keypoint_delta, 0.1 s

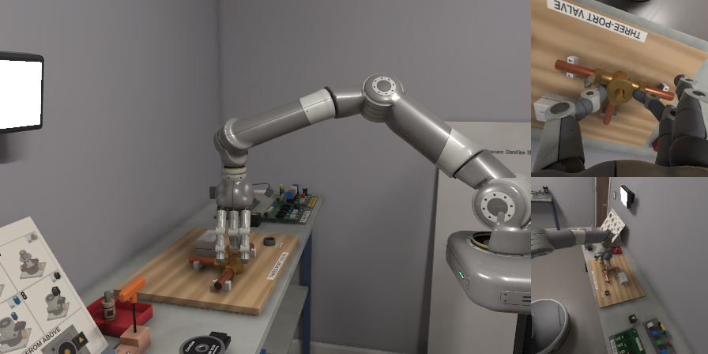R -82 413 1092, 0 100 0, -2 0 -100, 44, tips 0 -34 175, 30 98 175, 0 33 178, -30 98 175. Base. Camera 1379, 0 21 98, 100 1 0

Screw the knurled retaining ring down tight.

R500497500489500504510500496t500497500i500500500m500502500r500500500 B500500500
